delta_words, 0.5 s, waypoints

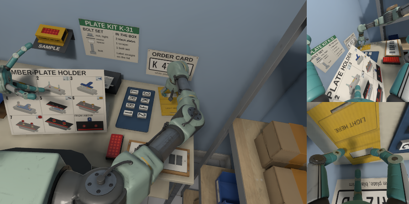R 175 744 733, 9 94 33, -71 -17 68, 72, tips 0 -45 147, 38 22 147, -38 22 147. L -358 479 507, 93 11 35, 36 -13 -92, 142, tips 0 109 127, 94 -55 130, -94 -55 130. Base. Camera 800, 7 75 66, 100 -9 0

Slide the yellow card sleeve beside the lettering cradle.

R right 3 down 34 near 4 tipaway 0 open 1t500500500i500500500m500500500 L right 0 tipaway 0t500501499i501499498m499499498 B500500500
